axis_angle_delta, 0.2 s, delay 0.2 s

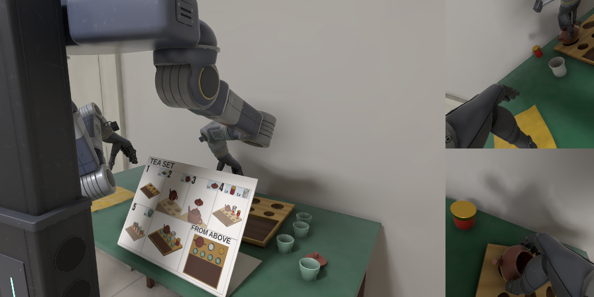R 604 -75 69, -14 9 -99, 83 -52 -17, 75, tips 16 4 125, 21 94 126, 4 94 125, -13 88 122, -28 90 109. L 422 290 156, 0 0 -100, -98 17 0, 96, tips 15 12 123, 21 -106 124, 4 -106 125, -13 -107 122, -28 -104 102. Base. Camera -430 -507 470, 90 39 -22, 40 -92 0

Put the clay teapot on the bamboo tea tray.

right position: -0.2 0.0 -0.8; rotation: -0.28 0.12 0.95 0.1; gripper: 6.0; thumb: 0.0 2.7 -0.2; index: -0.1 -1.6 0.1; middle: 0.1 -1.0 0.0; ring: 0.0 -0.4 0.0; little: 0.0 0.0 0.0
left position: 0.0 0.0 0.0; rotation: 0.85 0.52 -0.01 0.1
base: 0.0 0.0 0.0
